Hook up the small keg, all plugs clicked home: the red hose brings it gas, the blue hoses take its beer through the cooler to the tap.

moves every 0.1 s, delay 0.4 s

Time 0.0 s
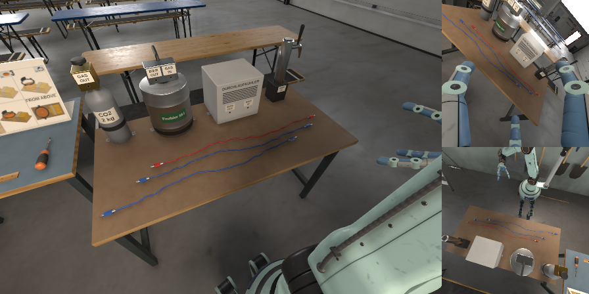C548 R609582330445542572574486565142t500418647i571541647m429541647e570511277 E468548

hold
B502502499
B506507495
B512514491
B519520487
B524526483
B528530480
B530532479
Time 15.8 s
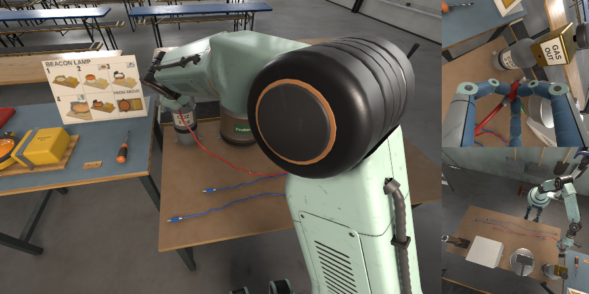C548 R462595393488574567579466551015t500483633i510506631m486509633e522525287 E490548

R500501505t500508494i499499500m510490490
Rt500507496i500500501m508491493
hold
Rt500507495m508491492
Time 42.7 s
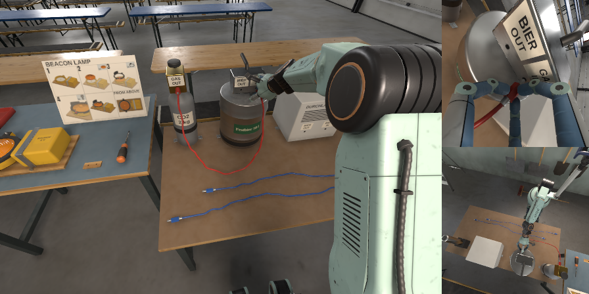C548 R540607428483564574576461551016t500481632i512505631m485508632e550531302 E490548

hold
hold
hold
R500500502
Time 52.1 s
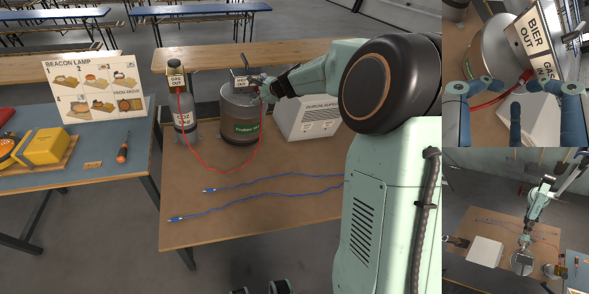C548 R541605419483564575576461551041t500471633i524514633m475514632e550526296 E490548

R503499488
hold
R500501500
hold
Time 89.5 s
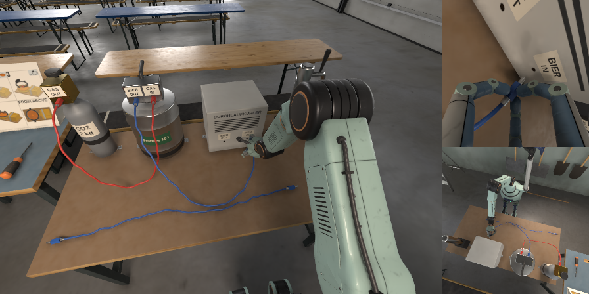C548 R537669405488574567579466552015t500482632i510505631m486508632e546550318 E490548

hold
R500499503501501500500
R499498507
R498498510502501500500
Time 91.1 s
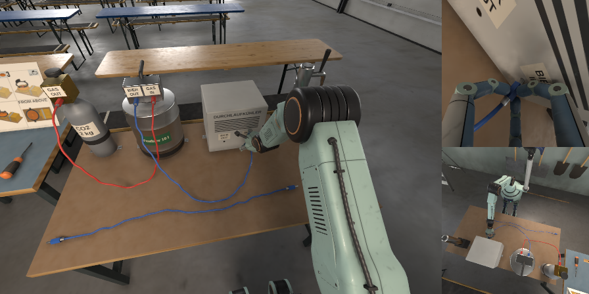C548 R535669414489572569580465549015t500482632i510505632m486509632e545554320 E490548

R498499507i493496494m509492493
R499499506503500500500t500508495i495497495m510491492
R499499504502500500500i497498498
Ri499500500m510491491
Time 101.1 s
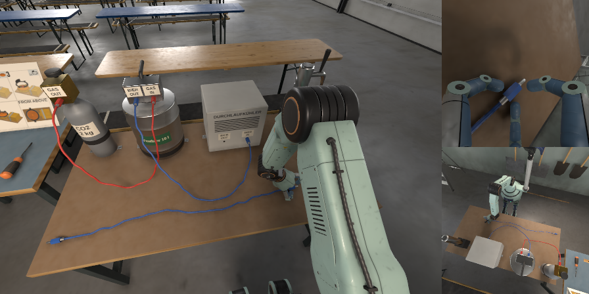C548 R580684358560579512558467426042t500471633i525514633m475514633e544553320 E490548

R500501501t500503500i496497500m504497500
R500502501t500503500i496497500m504497500
R500502500t500503500i495497500m505497500
R500502500t500503500i495497500m505497500
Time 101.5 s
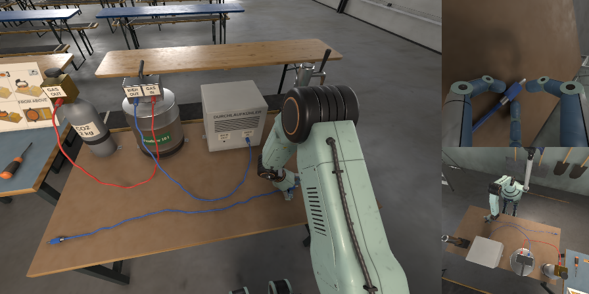C548 R580684358560579512558467426034t500475633i522513633m478513633e544554320 E490548

R500503500t500504500i495497500m505497500
Rt500499500i495497500m500500499
Ri495497500
R501503499t500502499i497498498m503497498
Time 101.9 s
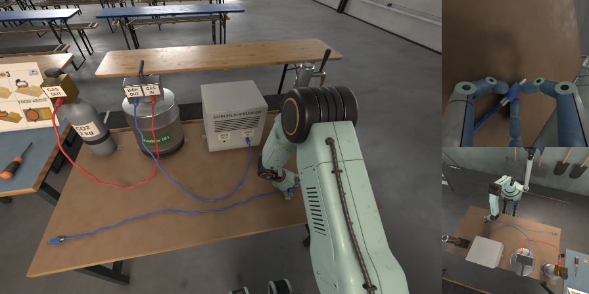C548 R580685358560579512558467425024t500479633i517510633m483509633e544554320 E490548

Rt500505498i495498497m506496497
hold
Ri495498497
hold
hold
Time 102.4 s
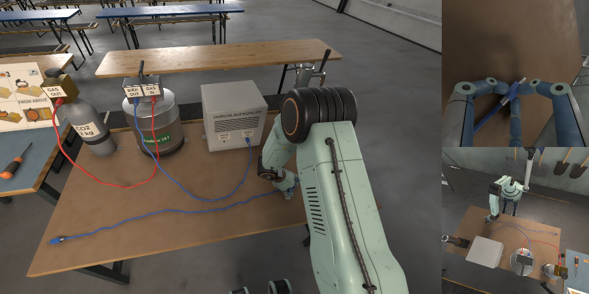C548 R580685358560579512558468425019t500479633i513507633m485509632e544554321 E490548

R500501500i497498499m505495497
R500499500
R500493500t500504498i497498499m506494496
R501486500
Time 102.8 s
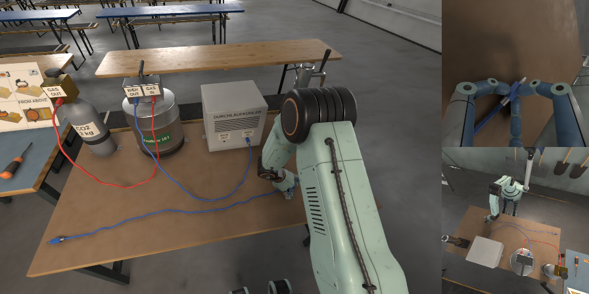C548 R580685358560579512558468425016t500481632i512507631m487509632e544554321 E490548

R502478502500500499500t500505497m507493494
R503473506501499499500t500506497i498499500m508493493
R507472514504496498500m508492493
R511474523506494497500
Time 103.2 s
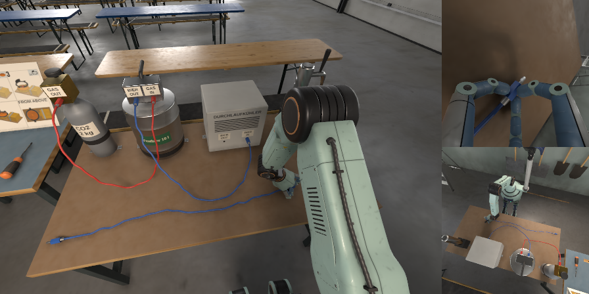C548 R580683358560579512558467426014t500481632i510505630m487509633e544553320 E490548

R515479534508491496500
R517484542511488495500
R517487544512487495500t500506496m508491492
R514487544511486496500t500507496i498499500m509490491
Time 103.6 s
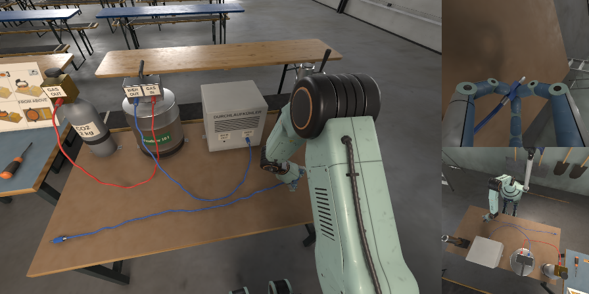C548 R582672363561577517560469427014t500481633i509505631m487509633e545546315 E490548

R512487543511485496500t500508495i497499499m510489490
R509486543511484496500m511489489
R507487540510484497500
R505488538510484498500
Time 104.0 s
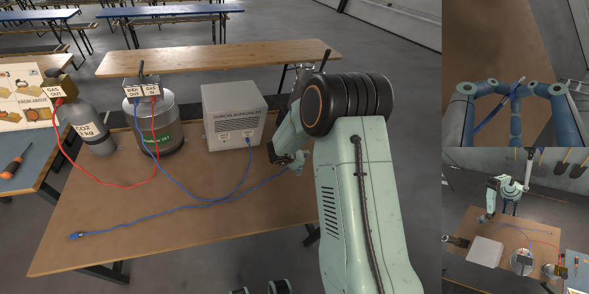C548 R589664381561569539570475433014t500481633i509505630m487508633e549545315 E490548

R503489534509484498500
R502489531507484498500
R500490529506483498500t500508494i499499500m511488488
R499492526505483498500
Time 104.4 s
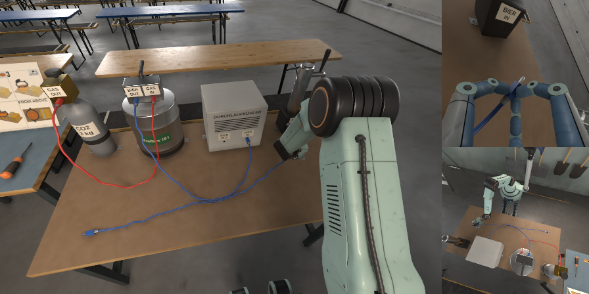C548 R593658399553559561583480447013t500481633i509505630m487508633e554547316 E490548

R498494522504483499500
R498496519503483499500i499500501
R498498515501484499500
R499500512500484498500
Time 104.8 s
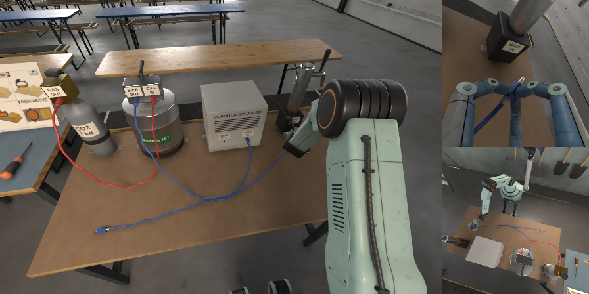C548 R593653413539550577592481466013t500481633i509505630m487508633e559549318 E490548

R500502509499484498500
R500504505498484498500
R502505502497485497500
R504508500495486497500
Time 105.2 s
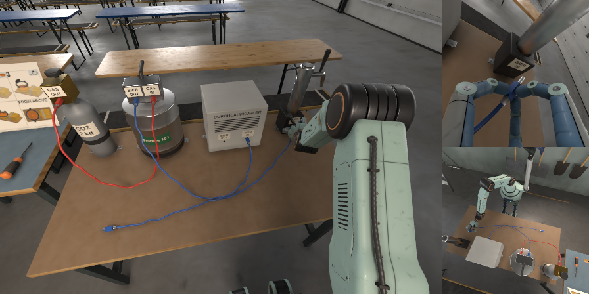C548 R592651421521547586597480488014t500481633i509505631m487508633e564551318 E490548

R506509497494486497500
R508510494494487496500
R510511492493488495500
R513513490492488494500t500506496i502500501m508492492
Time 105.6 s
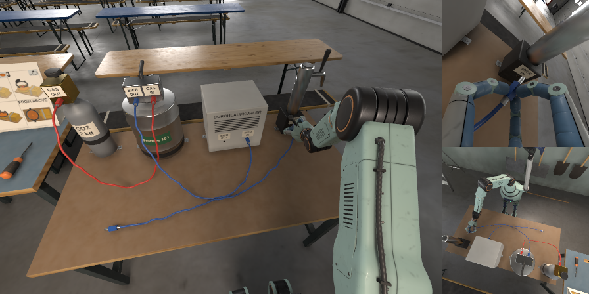C548 R591653423506549587597476507014t500481633i509505631m487508633e570554319 E490548

R516514488491489494500t500507495i501500501m509491491
R519514487491490494500
R519513488491491493500t500509495m510491491
R517513493492492493500t500507496m509492492
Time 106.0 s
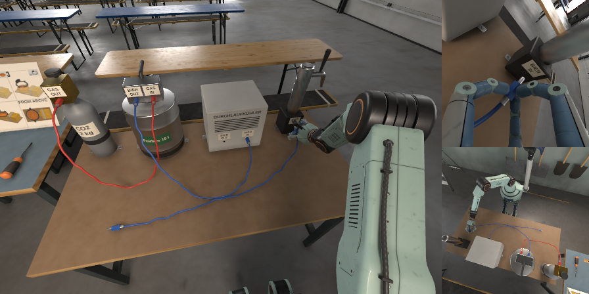C548 R595658420492558581591471530014t500481633i509505631m487508633e576556318 E490548

R512512504494495495500
R507511515496497497500
R500510525498498498500
R496509532
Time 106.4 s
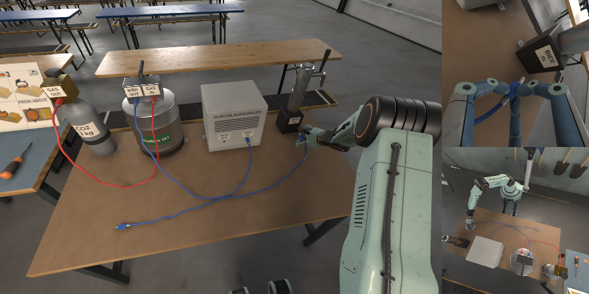C548 R602663416487568572583468545015t500481633i510505632m487508633e582558318 E490548

R494508532t500508495m509491491
R494506527i499500500m510491491
R496504519t500509494i498499499m511490490
R498502512t500508495i499500500m510490491
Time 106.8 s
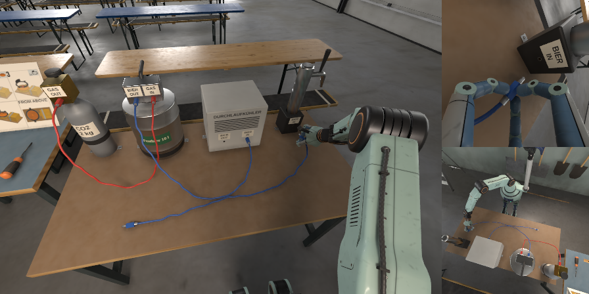C548 R605669423487573567579466552015t500481633i510505632m487508633e583566321 E490548

R499501505t500507496m508491492
Ri500500501m508492493
Rt500507495m508492492
hold
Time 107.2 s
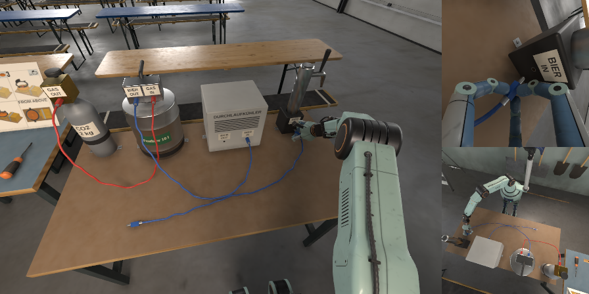C548 R603671433487573567579466552015t500481633i510505631m487508633e582577325 E490548

hold
hold
hold
hold
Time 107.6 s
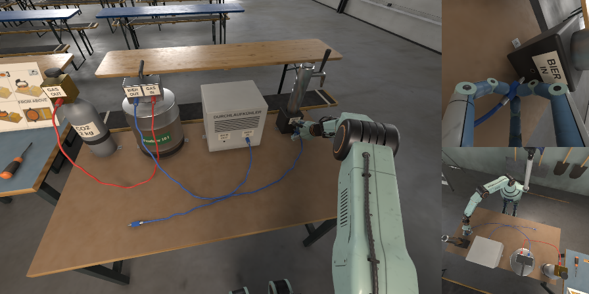C548 R603671434487573567579466552015t500481633i510505632m487508633e582578325 E490548

hold
hold
hold
hold
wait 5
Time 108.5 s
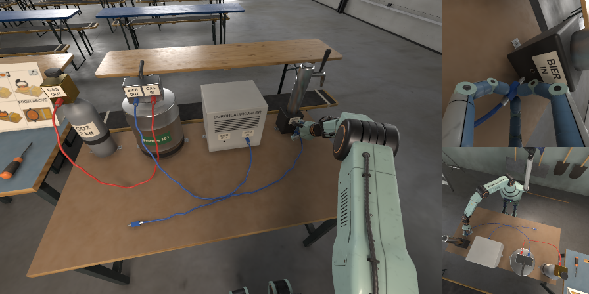C548 R603671434487573567579466552015t500481632i511506632m487508633e582578325 E490548

hold
hold
hold
hold
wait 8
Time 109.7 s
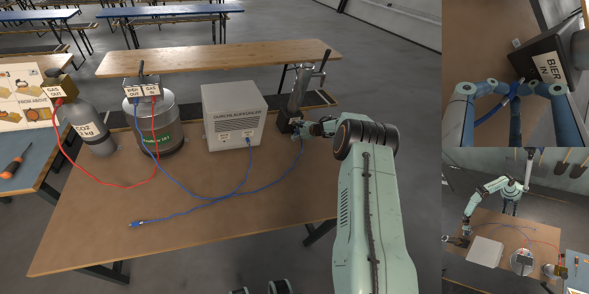C548 R603671434487573567579466552015t500481632i511506632m487508633e582578325 E490548

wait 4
R500499504500501500500
R499498508500502500500t500506497
R498498512500503499500
R498499513500503499500t500507496
R499499512
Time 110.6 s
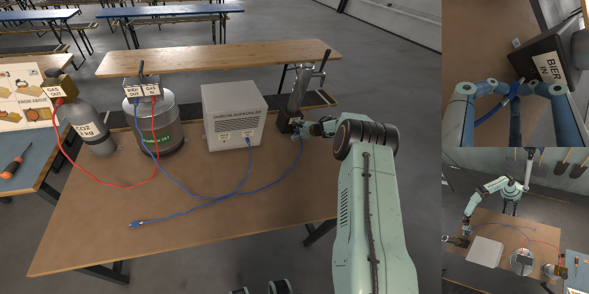C548 R603671434487573567579466552015t500481632i511506632m487508633e582578325 E490548

R499499509501501500500
R499499506
R499500504
hold
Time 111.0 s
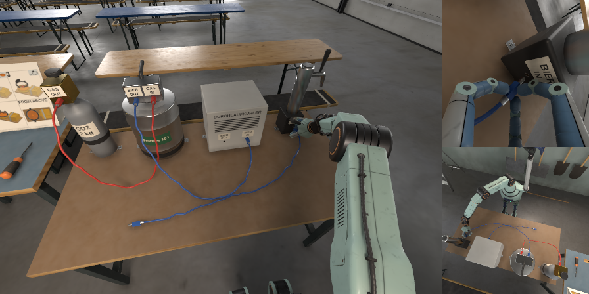C548 R602671439490573567580466549015t500481633i511505632m487508632e581582327 E490548

R500500501
hold
hold
R500500502501500500500t500508495i498499499m510491492
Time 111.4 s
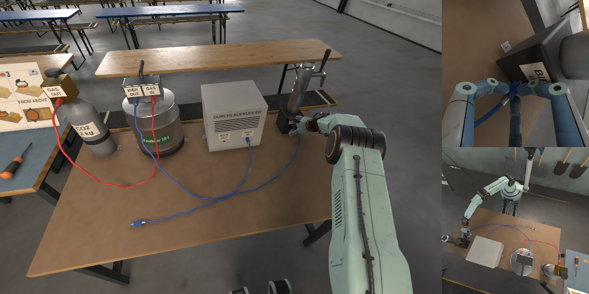C548 R602670441491573568581465548015t500481633i511505632m487508632e580584327 E490548

R500499503503500500500i499500499m509491492
R499499505504500501500i498499499m510491491
R498499507505500501500i497498499m510490491
R499499507505500501500i494497495
R499500505t500509495
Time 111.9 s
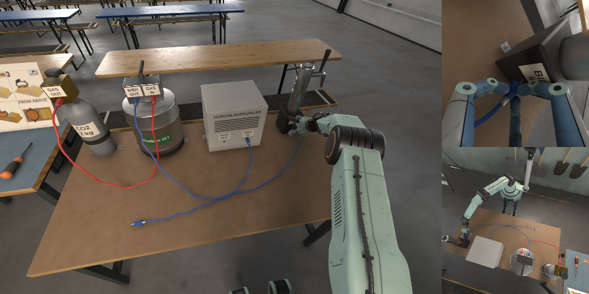C548 R602671442491572569581465547015t500481633i511505632m487508632e580585327 E490548

R500500504502500500500i497499497
Ri499500500
Ri501500501
hold
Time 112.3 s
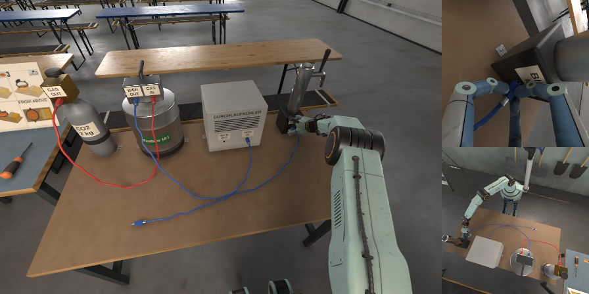C548 R601670444490567573581463545013t500480633i507503629m486507632e581585328 E490548

R499500502t500507496m508493493
R499500500t500503499m503497498
R500501498t500499500i500501500m499500500
R500502494t500497500i502501500m498501500
R501503490
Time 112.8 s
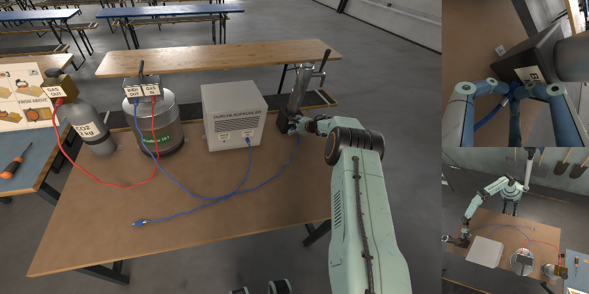C548 R601670444490567574581463545012t500480633i506503628m486507632e581586328 E490548

R501503489
R500503491m499500500
R500502495t500502500i503502500
Ri503502500
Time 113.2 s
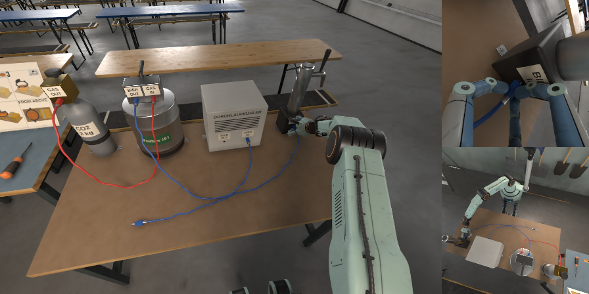C548 R601671443490566574581462545014t500479633i507504629m486508632e581584327 E490548

Ri502502500
hold
Rt500501500i502502501m500501500
Rt500507499i499500503m505499500
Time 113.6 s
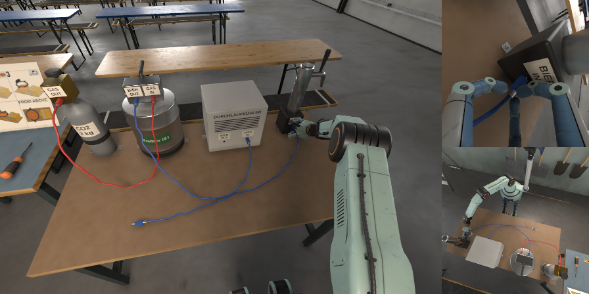C548 R602672439490566574581462545018t500478633i510505629m484508632e581581326 E490548

R500500501i499500503
Rt500506500i498499502m504498500
R499500501t500499500i502501501m504497500
R499501502m504497500
R499500503t500501499i500499500m500500499
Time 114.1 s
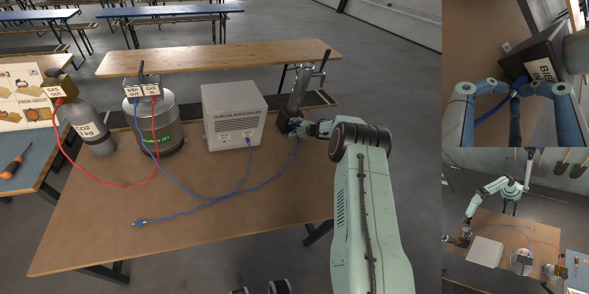C548 R602672439490567574581462545018t500481633i512507630m485508632e581581326 E490548

R499499504t500505498i495497497m504499497
R498499506
R498498508
R498498510i499499500m505498498
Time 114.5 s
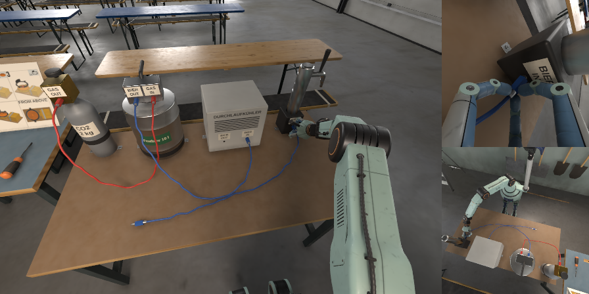C548 R602671440490566574581462545013t500484633i513508632m489506632e581582327 E490548

R498499511
R497500512i499499500
R498501510
hold
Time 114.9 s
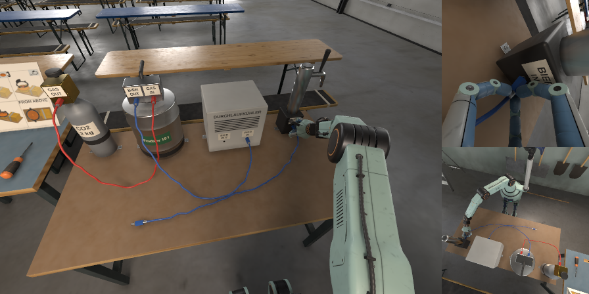C548 R601671441490567574581463545010t500485632i509505630m488506632e581582327 E490548

hold
R498501504
R499502500
R500502497
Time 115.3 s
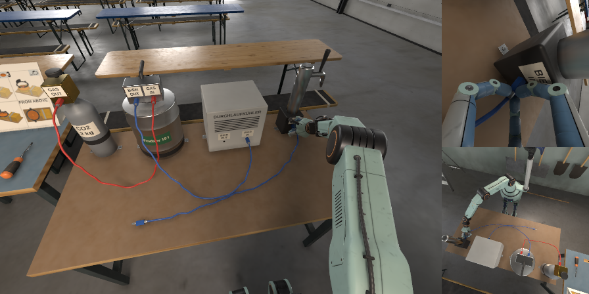C548 R601671443490567574581463545010t500484631i508504630m487506632e581584328 E490548

R500503495
R500502496i499500499m505496496
Rt500503498i497498498m505494496
Rt500504498i495498497m505494495
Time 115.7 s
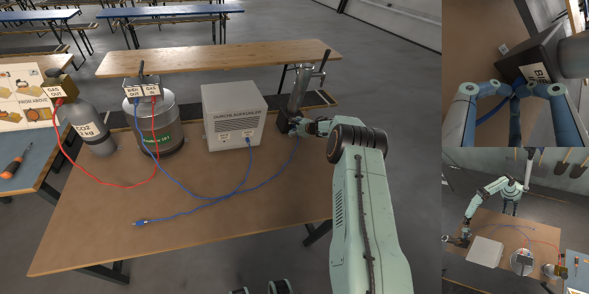C548 R601671442490567574581462545009t500485631i508504630m488507632e581583327 E490548

Rt500504497m505493495
Rt500503498i497499498m504495496
R501500497t500501499i502501501m501498499
R501499494t500499500i505502502m498501500
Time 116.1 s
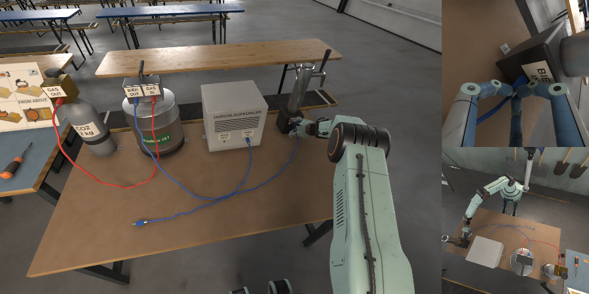C548 R601671440490566574581462545009t500486632i509505630m490508633e581582327 E490548

R502497489t500496500i506503502m496502500
R503495484t500494500i507503501m494503500
R504492477t500485502i514508502m486507501
R505490471i513508502
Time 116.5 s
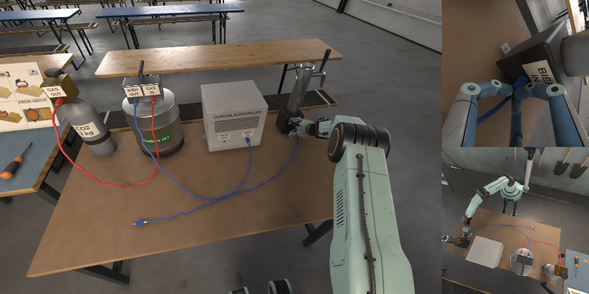C548 R601671440490566574581462545006t500487632i506504628m491508632e581582326 E490548

R507488464t500492501i510506502m491504500
R507488461t500498499
R506489467
R503493477
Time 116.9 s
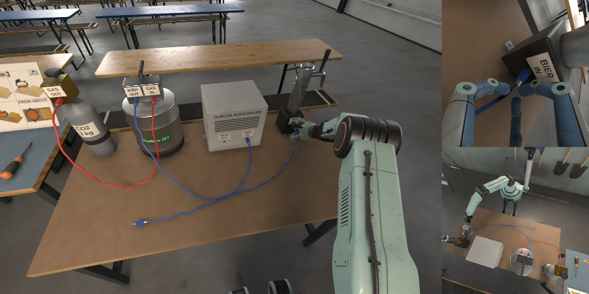C548 R602670434490566574581462545017t500482632i513507630m486510632e581574324 E490548

R502497488
hold
hold
hold
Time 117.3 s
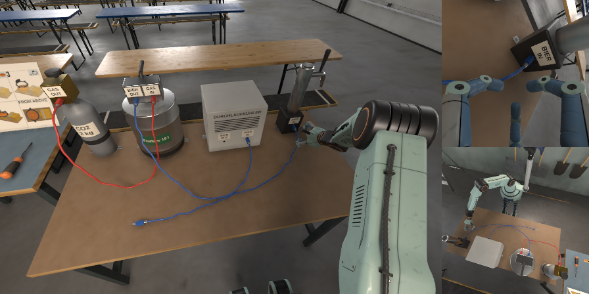C548 R606664418491566574581462544042t500471633i524514632m475515633e583561319 E490548

R494501498
R487501495499498500500
R476501491497496500500
R467502488496494500500
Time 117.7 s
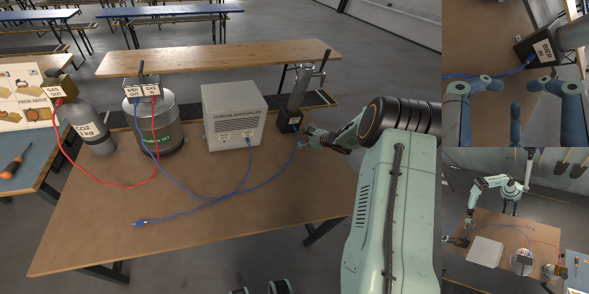C548 R606663415490566574581462544042t500471633i525514632m475515633e583558317 E490548

R459502483495493501500
R453503479494492501500
R451502478495491500500
R451502477495490500500
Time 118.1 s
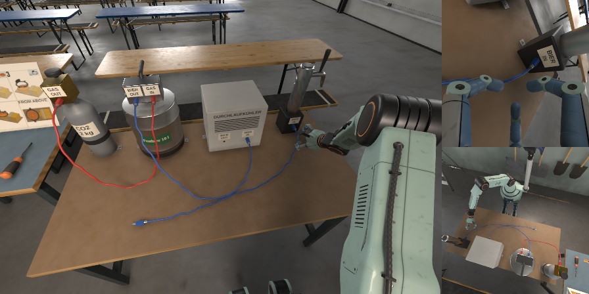C548 R602664413489567573580463547042t500471633i525514632m475515633e581556317 E490548

R451502475494490501500
R453501475495490501500
R453500475495490501500
R452501474495489501500
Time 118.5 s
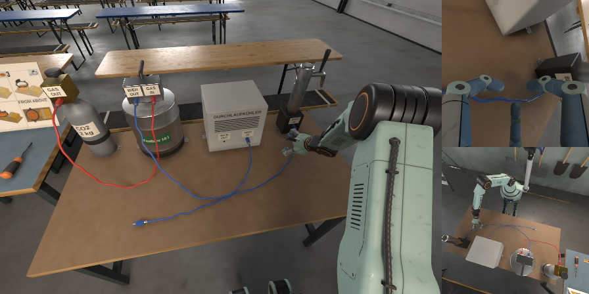C548 R581665404480573566574467559042t500471633i525514632m475515633e573550316 E490548

R452501474496489500500
R454501474496489500500
R454500473496489500500
R454500472496488500500
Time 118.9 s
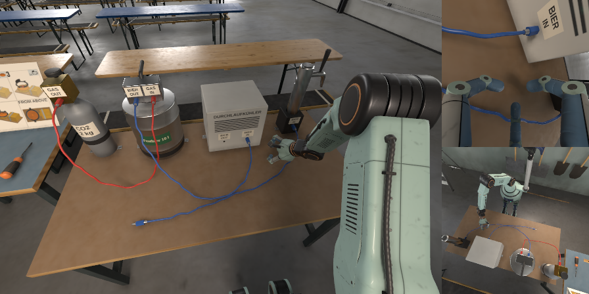C548 R560666393471577557565472571042t500471633i525514632m475515633e564544313 E490548

R454500473497488501500
R454500473497487501500
R454500472498487500500
R454501472498487500500
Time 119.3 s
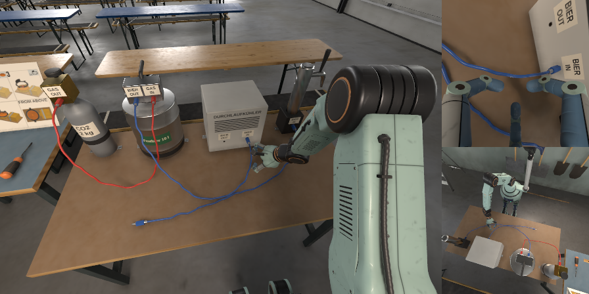C548 R539666381463580547552476582042t500471633i525514632m475515633e556540311 E490548

R454501473498486501500
R454501473498485501500
R454501473499485501500
R454501473500485501500
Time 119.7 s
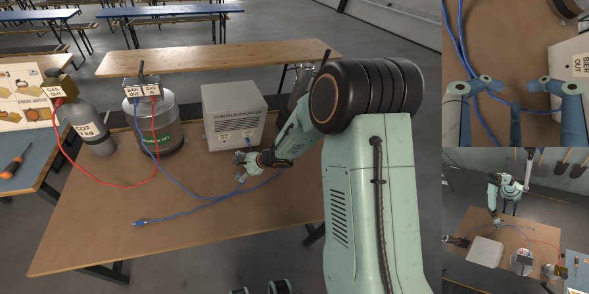C548 R519666369455582536536479591042t500471633i525514632m475515633e547537308 E490548

R453502473500485500500
R453502474500485500500
R453502474501484501500
R453503475501484502500
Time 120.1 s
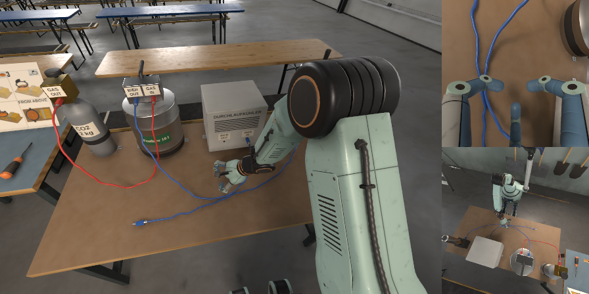C548 R501666358449582526519481596042t500471633i525514632m475515633e538536306 E490548

R453504476502484502500
R452505477502484502500
R451505478503484502500
R452506478503485502500
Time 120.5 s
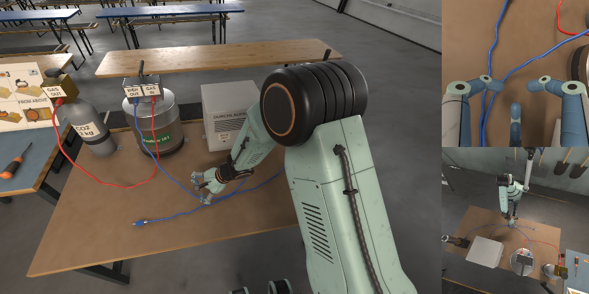C548 R478667345444582513493480598042t500471633i525514632m475515633e528537304 E490548

R452506479504485502500
R453507480504485503500
R457507481504486503500
R463506483504488503500
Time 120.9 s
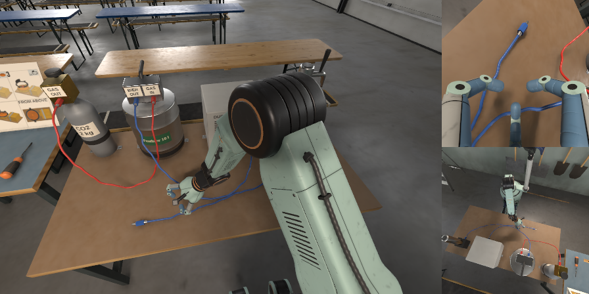C548 R456669334441581502471476593042t500471633i525514632m475515633e517541303 E490548

R475504488503492502500
R485503492502495501500
R492501497
hold
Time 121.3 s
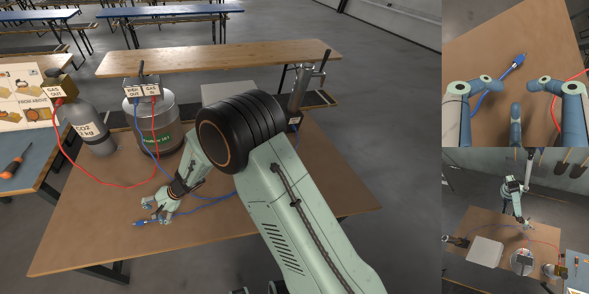C548 R436672325439579493452470582042t500471633i525514632m475515633e506547301 E490548

hold
hold
hold
R496502498
